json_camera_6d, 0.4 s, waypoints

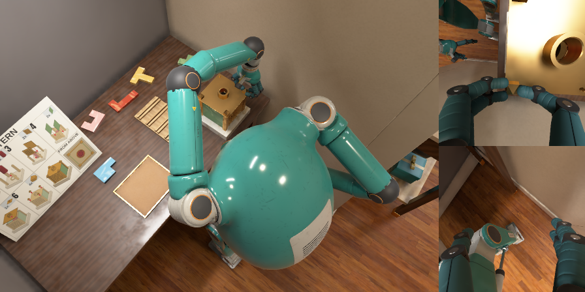R 296 128 1541, -29 12 95, 96 -3 29, 126, tips 0 -75 146, 12 74 147, -12 74 147. L 100 -206 1271, -3 44 90, -81 -53 24, 12, tips 0 16 129, 12 -13 131, -12 -13 131. Base. Camera 2012, 3 -43 -90
{"right": {"position": [0.296, 0.128, 1.541], "rotation": [-0.061, -0.993, 0.106, 0.956, -0.028, 0.294], "gripper": 0.126, "thumb": [0.000, -0.075, 0.146], "index": [0.012, 0.074, 0.147], "middle": [-0.012, 0.074, 0.147]}, "left": {"position": [0.100, -0.206, 1.271], "rotation": [-0.582, 0.723, -0.372, -0.813, -0.533, 0.237], "gripper": 0.012, "thumb": [0.000, 0.016, 0.129], "index": [0.012, -0.013, 0.131], "middle": [-0.012, -0.013, 0.131]}, "base": [0.000, 0.000, 0.000]}

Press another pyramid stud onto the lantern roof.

{"right": {"position": [0.296, 0.128, 1.540], "rotation": [-0.061, -0.993, 0.106, 0.956, -0.028, 0.293], "gripper": 0.126, "thumb": [0.000, -0.075, 0.146], "index": [0.012, 0.074, 0.147], "middle": [-0.012, 0.074, 0.147]}, "left": {"position": [0.100, -0.202, 1.280], "rotation": [-0.582, 0.724, -0.370, -0.813, -0.535, 0.232], "gripper": 0.000, "thumb": [0.000, -0.001, 0.119], "index": [0.012, 0.003, 0.122], "middle": [-0.012, 0.003, 0.122]}, "base": [0.000, 0.000, 0.000]}
